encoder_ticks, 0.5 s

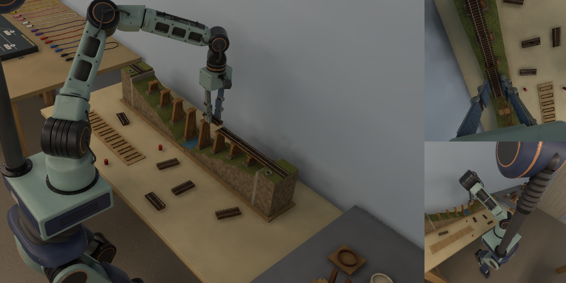R joints -42 48 -70 91 46 74 54, 551 -19 191, 0 -1 -100, -100 -1 0, 30. Torso joints 337. Base. Camera -370 -1013 1112, 54 58 -61, 76 -65 6
1570,2595,1254,3089,2575,2887,2664,30,337,0,0,2048

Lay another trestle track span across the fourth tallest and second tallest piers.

1576,2615,1260,3104,2598,2868,2648,0,337,0,0,2048
